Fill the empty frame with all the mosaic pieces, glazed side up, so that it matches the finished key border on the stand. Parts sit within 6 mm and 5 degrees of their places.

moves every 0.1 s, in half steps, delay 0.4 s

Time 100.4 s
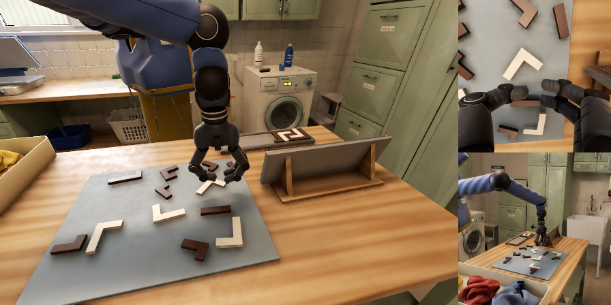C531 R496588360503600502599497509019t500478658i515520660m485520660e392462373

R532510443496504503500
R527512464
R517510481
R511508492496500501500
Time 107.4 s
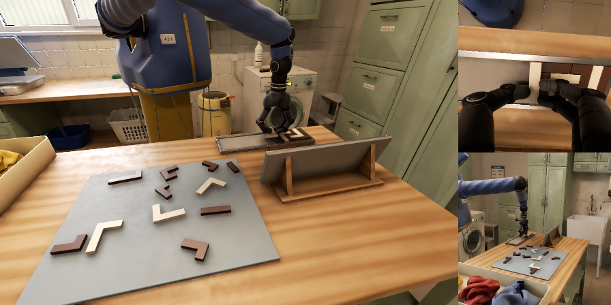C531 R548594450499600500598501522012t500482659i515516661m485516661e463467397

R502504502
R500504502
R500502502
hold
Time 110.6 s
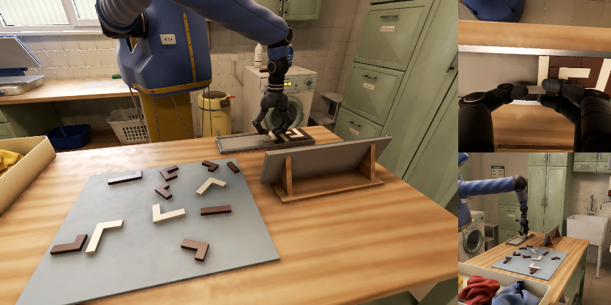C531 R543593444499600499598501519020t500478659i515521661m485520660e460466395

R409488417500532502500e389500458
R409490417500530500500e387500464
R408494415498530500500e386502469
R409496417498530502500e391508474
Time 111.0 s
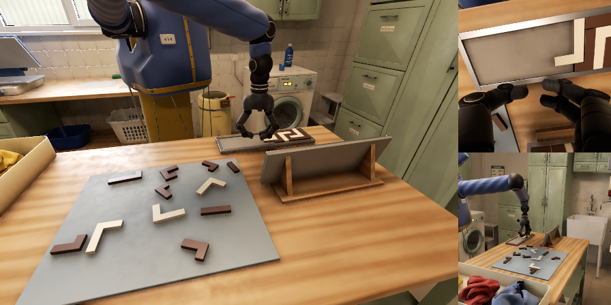C531 R525590427499600500600501498020t500478659i515521661m485520660e439464384

R411494416500530502500e390504480
R410494414500532502500e388506484
R408494415498532500500e391508490
R409496417498530500500e392508494
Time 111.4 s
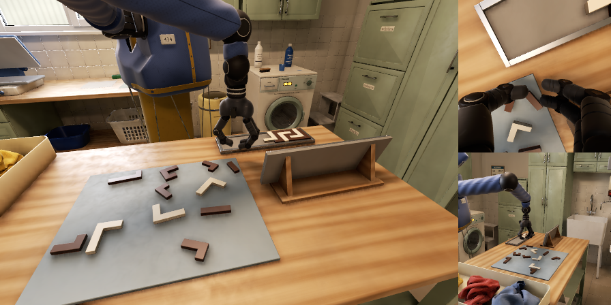C531 R505588408500600500597500475020t500478659i515521661m485520660e413463376

R409496417500530500500e397510499
R409498417500530502500e403512502
R409498417498532502500e408512506
R409498417498532500500e408512510
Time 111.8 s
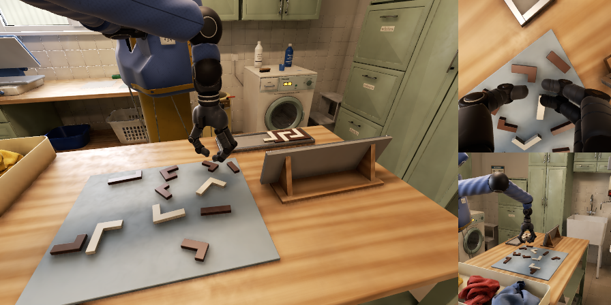C531 R485588389499600500588500453020t500478659i515521661m485520660e389464372

R409498417498530500500e411516511
R409496417498530500500e421512514
R411498418498530500500
R411500416500530500500
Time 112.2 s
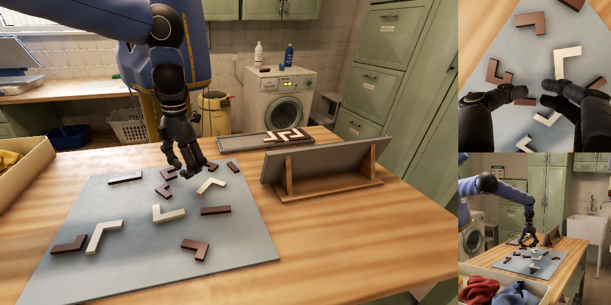C531 R466588371499600500575501433020t500478659i515521661m485520660e367466373

R408502415500532502500e440514515
R408502415498532502500e448514514
R409502417498530500500e450512516
R411506420498530500500
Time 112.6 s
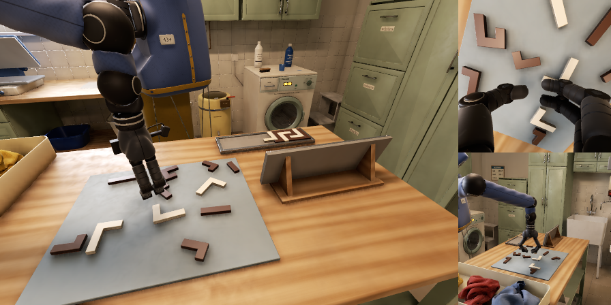C531 R446588352500600500558500418020t500478659i515521661m485520660e348468376

R421506429498532500500
R434508441498530502500
R451510457498522502500
R467512471498514500500e496508501
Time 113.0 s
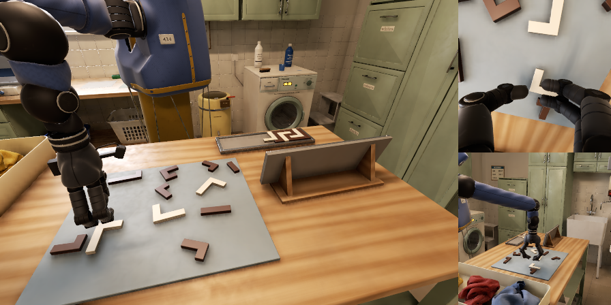C531 R426590333500600501537501407020t500478659i515521661m485520660e335471380

R483510484498508500500
R493508493
hold
hold
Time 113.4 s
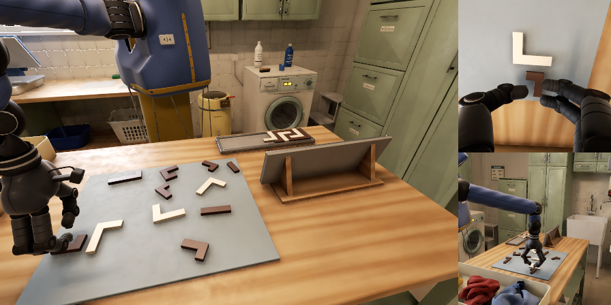C531 R413592321500600501519501402020t500478659i515521661m485520660e329474381

R501496504
hold
hold
hold
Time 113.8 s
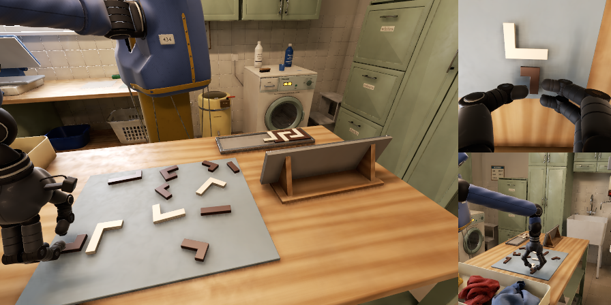C531 R411594319500600501516501401020t500478659i515521661m485520660e329475382

R502496502
hold
R502496502
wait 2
R501496504
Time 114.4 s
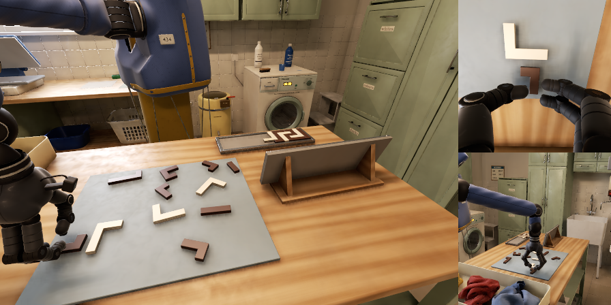C531 R411594319500600501517501401020t500478659i515521661m485520660e329475382

R501502504
R503516504
R503524504
R501522504
R500514502
R500508502
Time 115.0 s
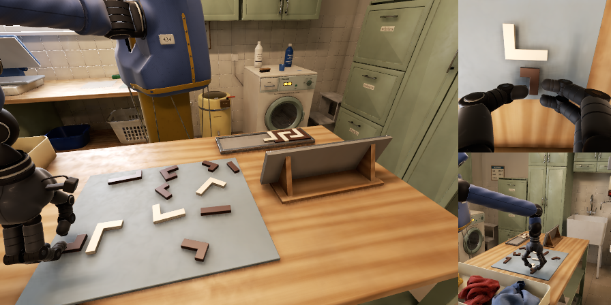C531 R412595319500600501517501401020t500478659i515521661m485520660e329475381

hold
hold
Rt500505499i500495499m500496500
R501498504t500506499i500494499m500495500
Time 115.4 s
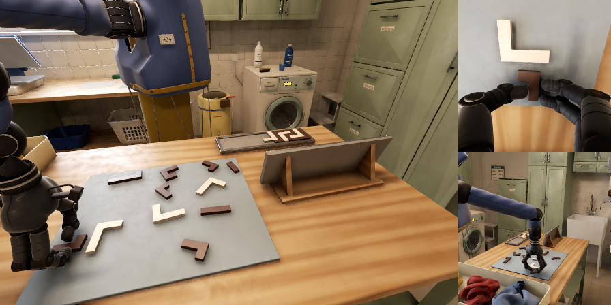C531 R412600319500600501517501401020t500478659i515521661m485520660e330477381

hold
Rt500499500i500495500m500495500
Rt500500499i500499499m500499499
Rt500502498i500498499m500498499
Rm500500499
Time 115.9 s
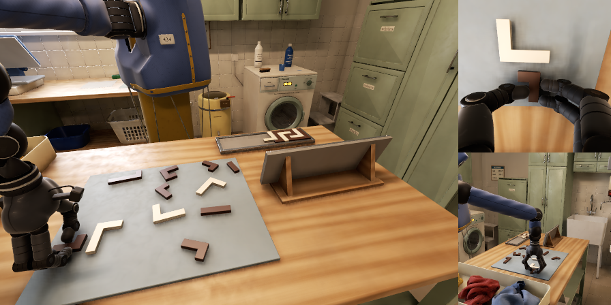C531 R412601319500600501517501401014t500481659i515517660m485518660e330477381

Rt500504498i500498499m500499499
hold
Rt500503499
Rm500498499
R500496502t500504498i500497499
R500492502
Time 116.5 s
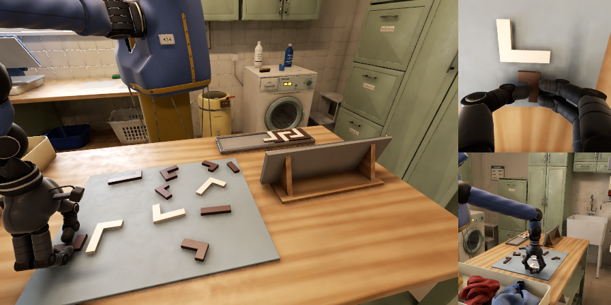C531 R412601319500600501517501401012t500481658i515516660m485516659e330477381

R501486504498496500500
R505478509498478500500
R513472516500456500500e506484499
R526468526500434500500e512476498
R538468539500418500500e517478495
R551472555500412502500e519478495
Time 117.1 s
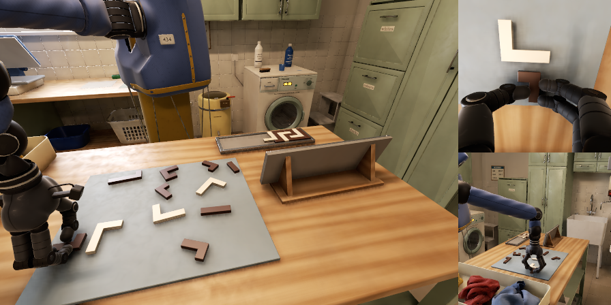C531 R412599319500600500520500402012t500481658i515516660m485516659e330477381

R562476563500410500500e529480492
R567480567500410500500e531480491
R565484567500412500500t500505497i500496498m500497499e533480491
R565486567502412500500e537482490
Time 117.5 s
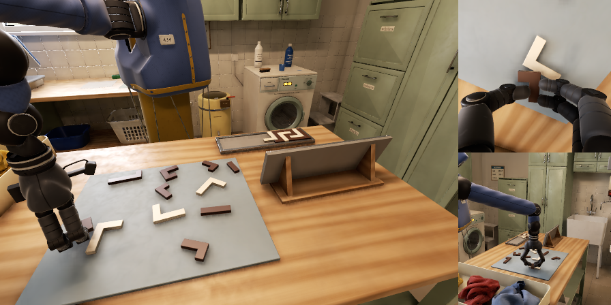C531 R418593325500600500566500425012t500481658i515516660m485516659e331472381

R565488569502412502500e545486487
R565490569500412502500e547486487
R565492569500412500500e549484489
R567492569502412500500e551480490
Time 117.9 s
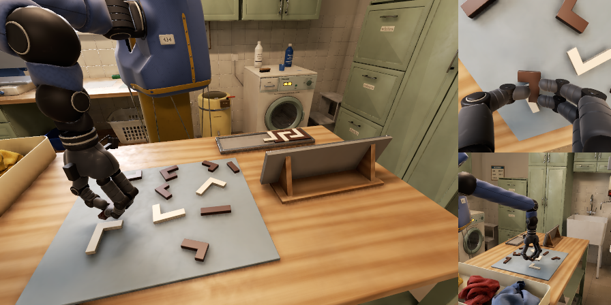C531 R432590339500600499598500482012t500481658i515516660m485516660e337467380

R567492569502412500500e557478491
R565492567500412500500e555482492
R567492569500410500500e557484491
R567494569502412500500e564482492
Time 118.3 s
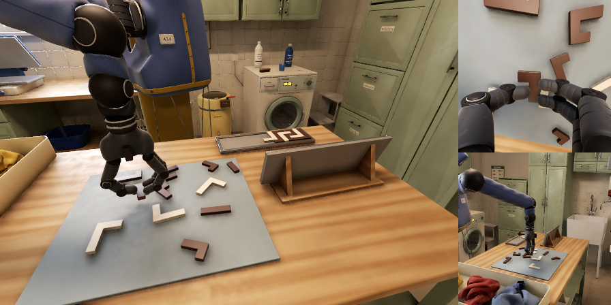C531 R446589354499600499588501547012t500481658i515516660m485516660e347463377

R565496569502412500500e568478496
R565496569500412500500
R565494569500412500500
R567494569500410500500e571486499
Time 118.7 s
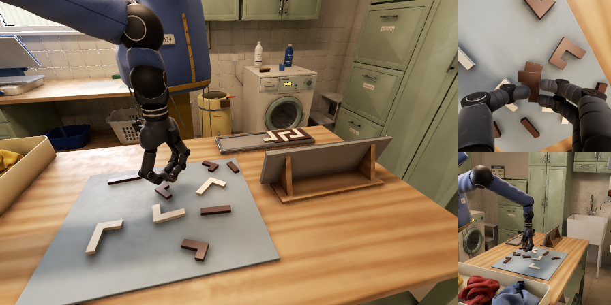C531 R460588368500600499541501591012t500481658i515516660m485516660e360457375

R565496567502412498500e574482505
R565496569502412500500e578480506
R565496569500412500500e580482508
R565496569500412500500e583484512
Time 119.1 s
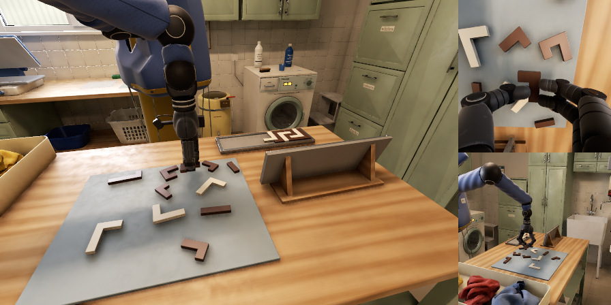C531 R474588382499600500475500597012t500481658i515516660m485516660e376452375

R565498569500412500500e581488514
R567498569500412498500e582484518
R565498567500412498500e582482522
R565498569500412500500e585484526
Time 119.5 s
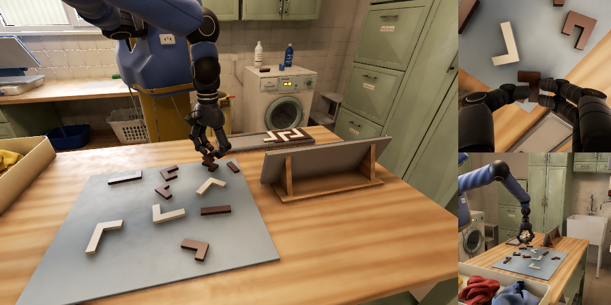C531 R488588397499600500421500561012t500481658i515516660m485516660e394447377

R565500569500412500500e585488530
R567500569502410500500e584488532
R565500569502412500500e584486536
R565502571500412500500
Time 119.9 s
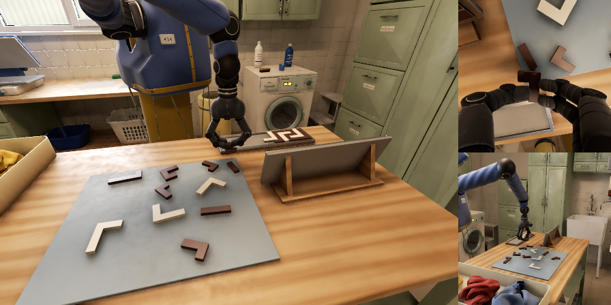C531 R502588411500600500400500499012t500481658i515516660m485516660e413443381

R565502569500412498500
R565504569500410498500
R562506565500412500500e581488553
R556508560500412500500e575486553
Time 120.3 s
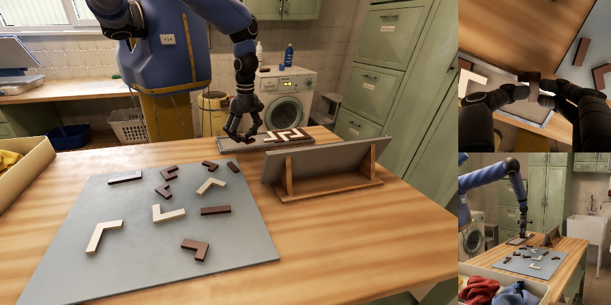C531 R517589426499600500422499438012t500481658i515516660m485516660e433439389

R548508551500414500500e564490549
R534510537502432498500e546498534
R522514525502456498500
R512512514500478498500
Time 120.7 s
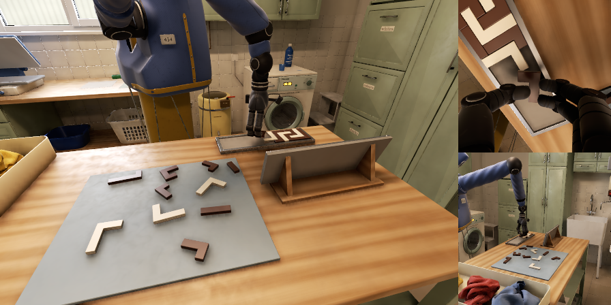C531 R530590439499600500477500403012t500481658i515516660m485516660e452436400

R505510507500494500500
hold
hold
hold
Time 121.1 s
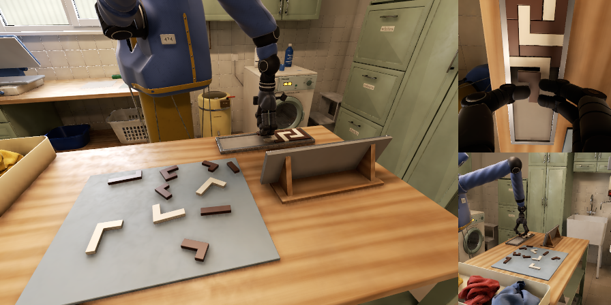C531 R537593446499600500521500402012t500481658i515516660m485516660e463434409

hold
R501498504
R499498504
hold
R498498502
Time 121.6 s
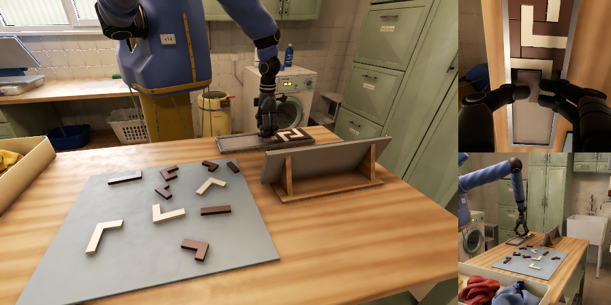C531 R537594447499600500522500402012t500481658i515516660m485516660e464435409

hold
hold
R500504502498500500500
R502508500
R502508500498500500500
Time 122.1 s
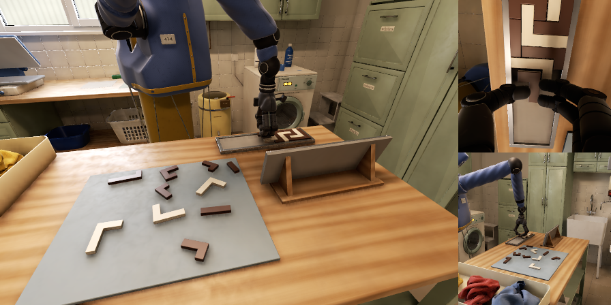C531 R537594447499600500522500402012t500481658i515516660m485516660e464435409

R500506500
R502506502
R504504501
R502504502
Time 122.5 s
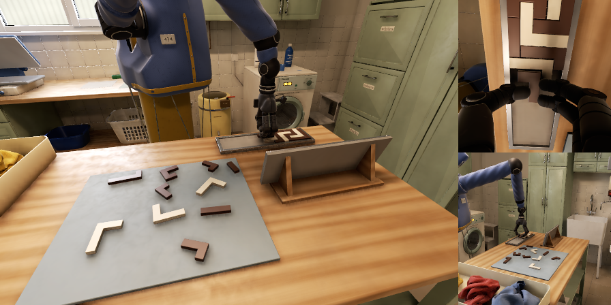C531 R537596446499600499522500402012t500481658i515516660m485516660e465436409

R500504502
R500502502
hold
hold
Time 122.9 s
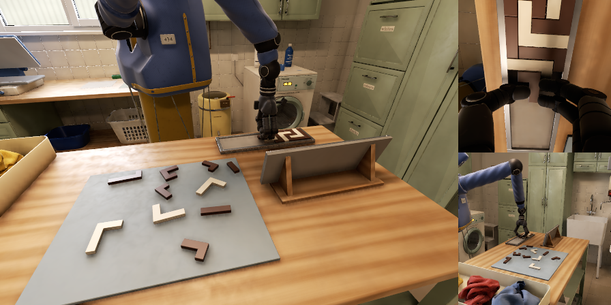C531 R538597446499600499522499402012t500481658i515516660m485516660e466437410

Rt500504498m500498499
Rt500501500i500499500m500499500
Rt500499500i500501500m500501500
Rt500498500i500503500m500502500
Rt500497500m500503500
Ri500503500m500503500
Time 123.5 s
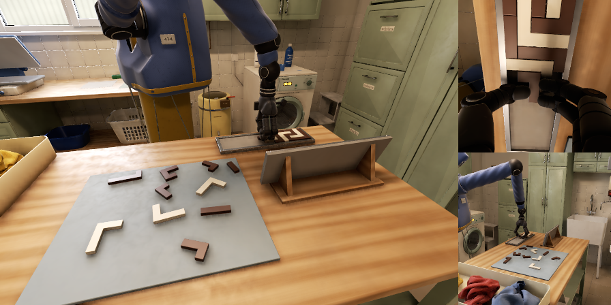C531 R538598446499600499522499402012t500481658i515516660m485516660e466437409

Ri500502500
hold
hold
hold
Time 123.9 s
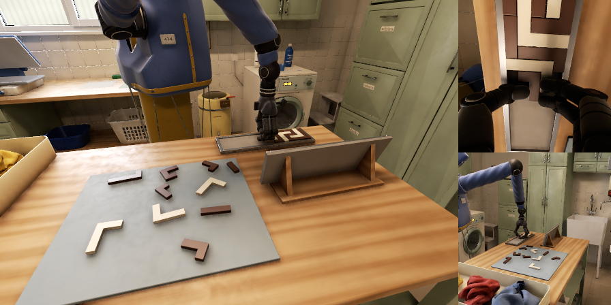C531 R538598446499600499522499402016t500480658i515518660m485518660e466437409

R496486499
R486472490
R470464472500506500500
R450466453500514500500
R430472436500520500500
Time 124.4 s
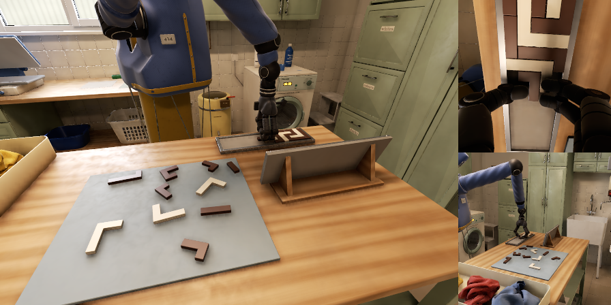C531 R538598446499600499522499402019t500478658i515520660m485520660e466437409

R417478421500524500500e408482451
R412482416500528500500e402486452
R412488416500528500500e402494454
R413490418500526500500
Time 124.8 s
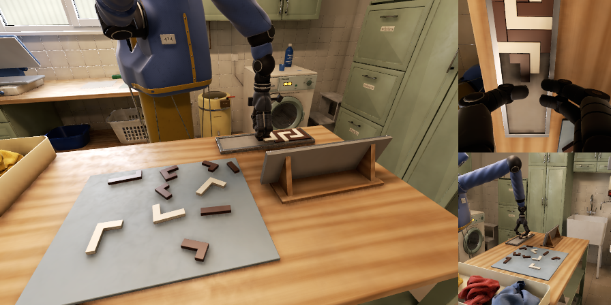C531 R530591438499600499515499401019t500478658i515520660m485520660e457433405

R412492416498526502500
R412494416498526502500
R411496416500528502500e398504469
R411498416500528500500e399506475
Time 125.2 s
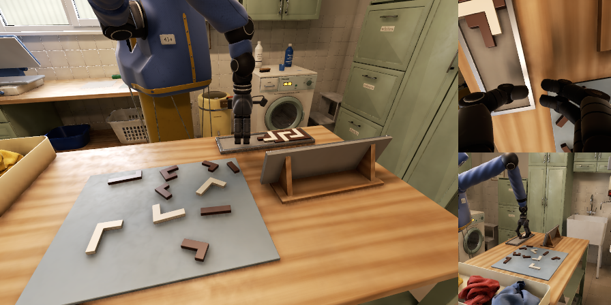C531 R510588420500600499495499400019t500478658i515520660m485520660e436429395

R412498416498528500500e402508478
R412500416498526502500e404512480
R412500416500526502500e407514484
R412504416500526500500e407516486
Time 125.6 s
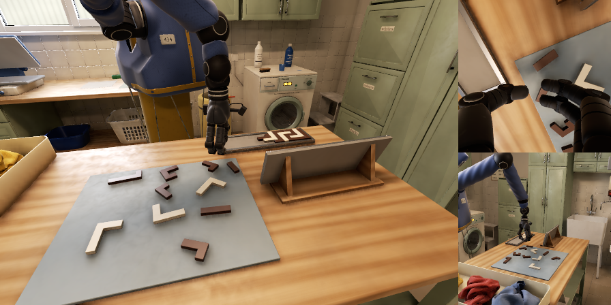C531 R491588401500600500475500403019t500478658i515520660m485520660e413429387

R413506418498528500500e409524487
R422508429498528500500e402556480
R434512441500526502500e397588473
R451514455500520502500e420584478
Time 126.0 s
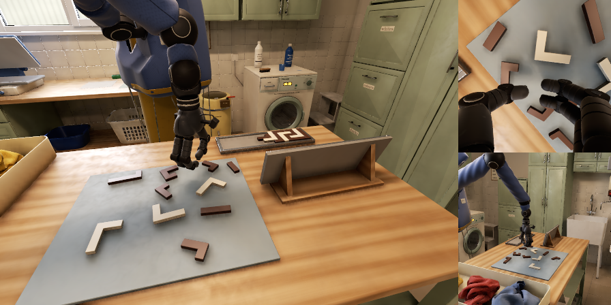C531 R472588382500600500456500410019t500478658i515520660m485520660e391431383

R467514469498514502500e451564485
R484512486e474546490
R495510497e487534492
Re493522495
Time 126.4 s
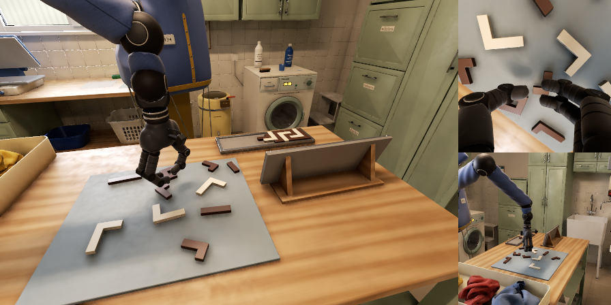C531 R456591367500600501439501421019t500478658i515520660m485520660e369441379

hold
R498498502
hold
R501500504
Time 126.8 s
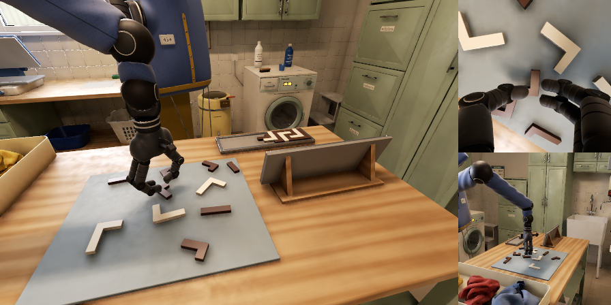C531 R453594364499600500436500423019t500478658i515520660m485520660e361451377

R501510504e491528493
R500522502500500498500e484550490
R498524500e482552491
R498520502e491540493
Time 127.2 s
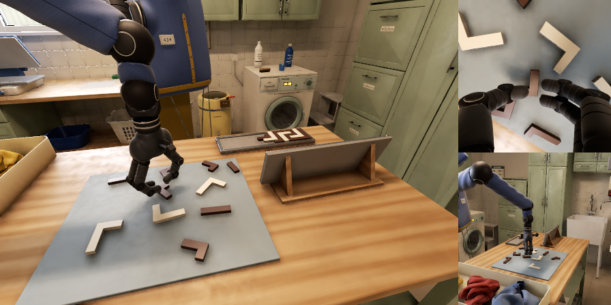C531 R453594364499600500436500423019t500478658i515520660m485520660e361452377

R501512504e495530495
R503506504e497524496
Re493520497
hold
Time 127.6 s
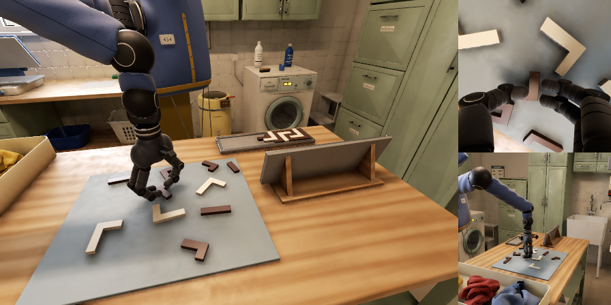C531 R453599364500600500436500423019t500478658i515520660m485520660e358459375

hold
Rt500505500i500496500m500496500
Rt500506500i500495500m500495500
R500496502i500495500
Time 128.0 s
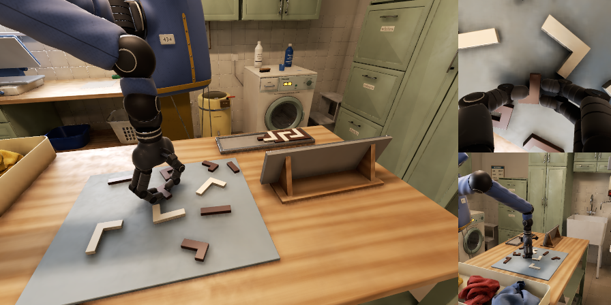C531 R453601364500600500436500423019t500478658i515520660m485520660e357464375

Rt500499500i500499500m500499500
Rt500501499i500499499m500499499
Rt500502498i500498499m500499499
Ri500499499
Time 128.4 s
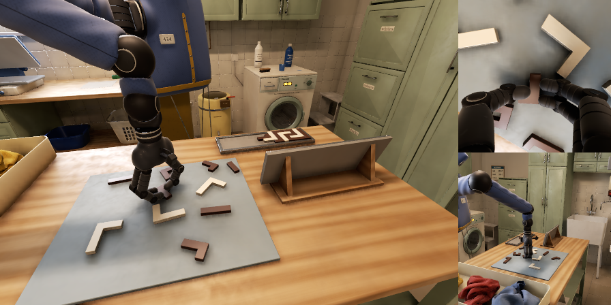C531 R453601364500600500436500423013t500482659i515517661m485517660e357464375

Rt500503498i500498499m500498499
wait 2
R501492504
R503484506
R512472510500494500500t500504498i500497499m500497499
R523464521500486500500
R542462536500480500500
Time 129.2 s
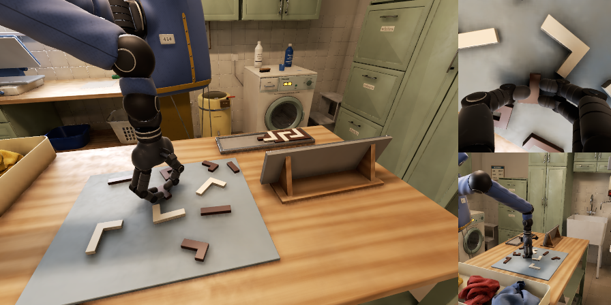C531 R453601364500600500436500423012t500482658i515516660m485517660e357464375

R560464552500476502500e560474497
R581468569500472502500e582474496
R597474580500472500500e594480496
R602480588500472500500e607484498
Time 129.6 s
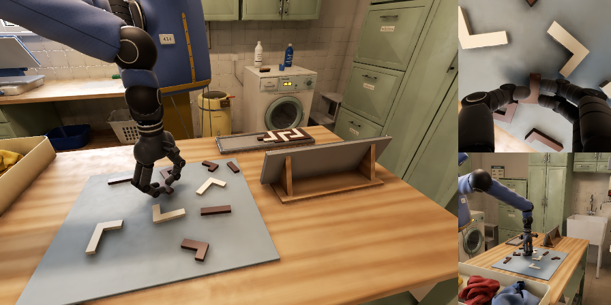C531 R455596366500600500440500420012t500482658i515516660m485516660e358462375

R602486588500474500500e611490501
R602490588500474500500e608494504
R602492586502474500500e611496510
R602494586502472500500e614498515
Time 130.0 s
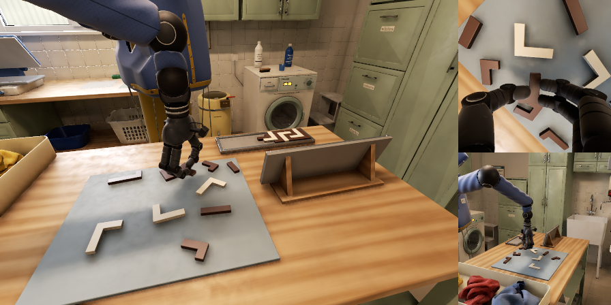C531 R472590379500600500457500410012t500482658i515516660m485516660e375456374

R602494586500472498500e610500520
R602498588500472498500e613504525
R602500588500474498500e616508531
R602502588500474500500e617508537
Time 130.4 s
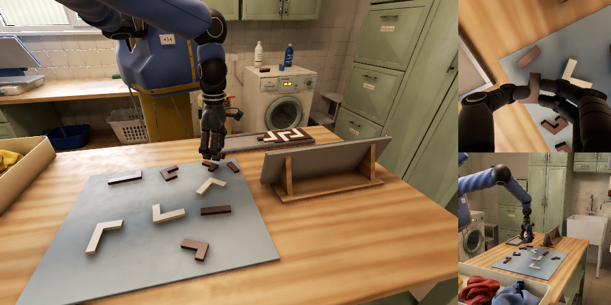C531 R494588398499600500475500403012t500482658i515516660m485516660e400453376

R598506584502474500500e609510540
R591508577502472498500
R574512564500474498500
R554514547500480498500
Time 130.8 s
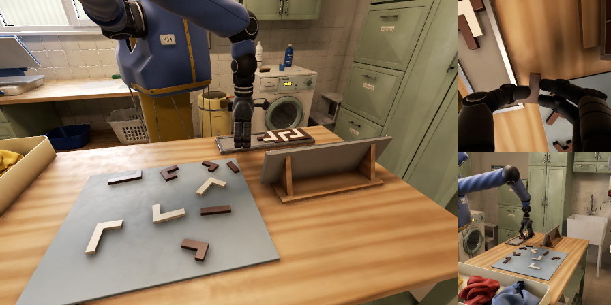C531 R516588416499600500496500400012t500482658i515516660m485516660e426453382

R535516533500488498500
R519514519500494498500
R509512509
R503506504
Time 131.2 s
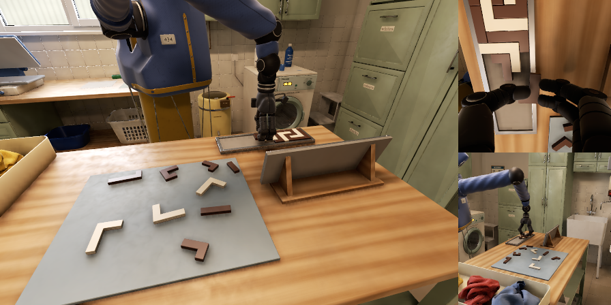C531 R535591432499600500516500401012t500482658i515516660m485516660e448454391

hold
hold
R501504504
R501508506498500500500
